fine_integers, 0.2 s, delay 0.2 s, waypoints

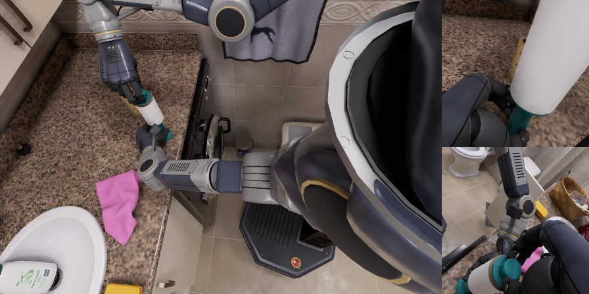R 544 -5 1114, 0 0 -100, -52 85 0, 23, tips 15 29 124, 23 66 125, 6 66 125, -10 40 63, -21 39 57. L 544 -3 926, -1 -79 -61, -100 1 0, 19, tips 15 -29 124, 25 -62 125, 6 -64 125, -10 -43 56, -22 -42 51. Base. Camera 157 291 1595, 23 -39 -89, -93 -35 -9
54367,-541,111412,8481,-30245,28,2273,1501,2859,12360,2342,6633,12451,580,6630,12465,-994,3987,6312,-2074,3893,5659,54374,-329,92629,16689,-16863,8177,1891,1508,-2912,12385,2464,-6197,12478,552,-6409,12511,-964,-4265,5595,-2186,-4183,5075,0,0,0

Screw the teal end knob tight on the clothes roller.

54327,-515,111330,1431,-31362,34,790,1674,4443,11896,2253,5843,12268,579,5792,12188,-989,3995,5919,-2062,3914,5377,54238,-396,92214,16683,-16874,8085,462,1529,-5653,11373,2147,-4780,11912,519,-5060,12027,-974,-4287,5588,-2153,-4185,5068,33,20,1
